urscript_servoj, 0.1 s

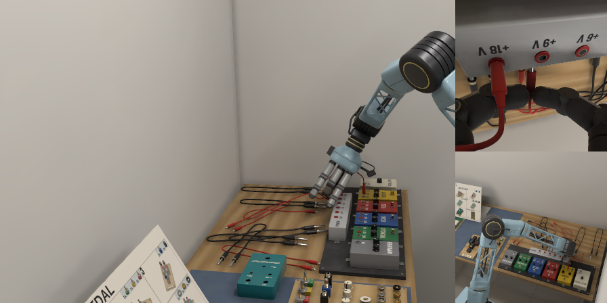R joints -12 36 -57 109 -107 -65 4, 707 -225 63, 44 31 -84, -16 95 27, 3, tips 0 -14 158, 30 103 174, 0 12 160, -30 95 176. Torso joints 320. Base. Camera 242 1500 722, 41 -87 -27, -91 -41 -5
servoj([-0.2088, 0.6327, -0.9934, 1.8983, -1.8673, -1.1413, 0.0666])
rq_move(251)
set_thumb([0.000, -0.014, 0.158])
set_index([0.030, 0.103, 0.174])
set_middle([0.000, 0.012, 0.160])
set_ring([-0.030, 0.095, 0.176])
set_torso([0.320])
set_base([0.000, 0.000, 0.0000])

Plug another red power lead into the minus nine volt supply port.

servoj([-0.2101, 0.6241, -1.0009, 1.9016, -1.8809, -1.1453, 0.0689])
rq_move(254)
set_thumb([0.000, -0.011, 0.156])
set_index([0.030, 0.108, 0.170])
set_middle([0.000, 0.006, 0.157])
set_base([0.000, 0.000, -0.0002])
